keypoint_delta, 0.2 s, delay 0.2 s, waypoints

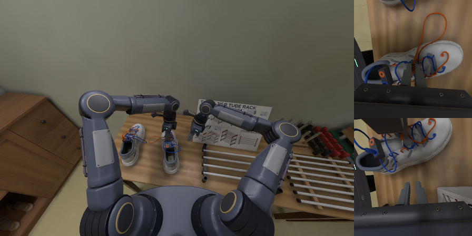R 73 609 377, -36 91 -22, 18 30 94, 13. L -59 612 384, -13 95 -28, 19 30 94, 7. Base. Head 0 49. Camera 1537, 0 75 66, 100 0 0

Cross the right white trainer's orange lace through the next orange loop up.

R483506498497498500497498500 L500502501509498490513502502 B500499500 E500500
